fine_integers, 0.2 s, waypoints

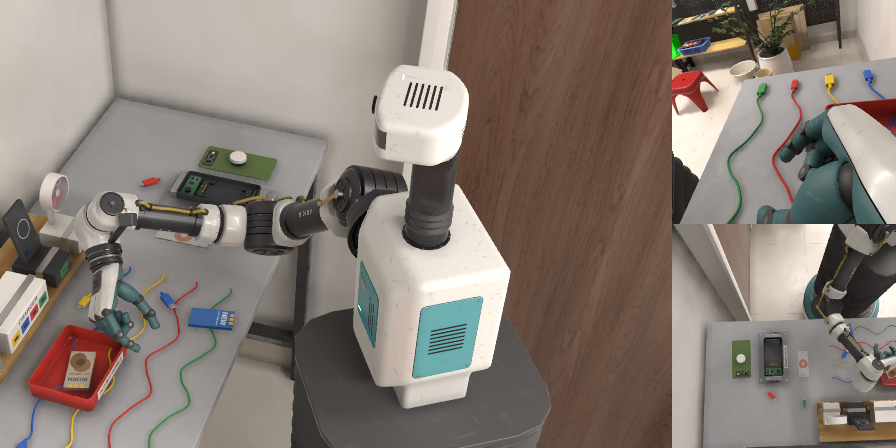R 396 -266 930, -58 50 -64, 66 75 -1, 28, tips 15 17 125, 15 77 126, 6 43 74, -10 40 66, -22 39 59. Base. Camera 483 933 2230, -26 -71 -65, -96 28 7
39552,-26603,93015,-8081,-21512,-3683,2841,1479,1655,12450,1488,7659,12570,639,4333,7429,-987,4003,6595,-2171,3873,5930,0,0,0

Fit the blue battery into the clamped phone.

39084,-26584,93229,-8106,-21542,-3724,2718,1459,1673,12452,1486,7670,12570,639,4306,7414,-994,4017,6513,-2115,3965,5873,-62,57,-11
